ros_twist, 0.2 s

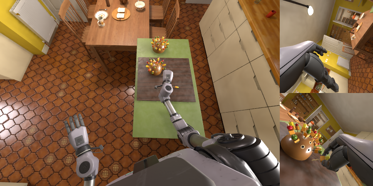R 523 -380 107, 43 -42 -80, 76 -31 57, 2, tips 13 34 124, 21 56 125, 5 44 63, -12 43 55, -28 40 51. L 331 315 261, 68 42 -60, -73 29 -62, 96, tips 15 12 123, 26 -105 124, 5 -106 125, -16 -106 122, -40 -102 103. Base. Camera 209 -18 840, 29 -11 -95, -35 -94 0

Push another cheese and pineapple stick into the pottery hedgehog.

right_twist: {linear: {x: 0.111, y: 0.040, z: 0.037}, angular: {x: -0.73, y: -0.08, z: 0.10}}
right_gripper: {position: 0.000}
right_thumb: {thumb_x: 0.000, thumb_y: 0.000, thumb_z: 0.000}
right_index: {index_x: 0.000, index_y: 0.000, index_z: 0.000}
right_middle: {middle_x: 0.000, middle_y: 0.000, middle_z: 0.000}
right_ring: {ring_x: 0.000, ring_y: 0.000, ring_z: 0.000}
right_little: {little_x: 0.000, little_y: 0.000, little_z: 0.000}
left_twist: {linear: {x: 0.000, y: 0.000, z: 0.000}, angular: {x: 0.00, y: 0.00, z: 0.00}}
left_gripper: {position: 0.096}
left_thumb: {thumb_x: 0.000, thumb_y: 0.000, thumb_z: 0.000}
left_index: {index_x: 0.000, index_y: 0.000, index_z: 0.000}
left_middle: {middle_x: 0.000, middle_y: 0.000, middle_z: 0.000}
left_ring: {ring_x: 0.000, ring_y: 0.000, ring_z: 0.000}
left_little: {little_x: 0.000, little_y: 0.000, little_z: 0.000}
cmd_vel: {linear: {x: 0.000, y: 0.000}, angular: {z: 0.00}}
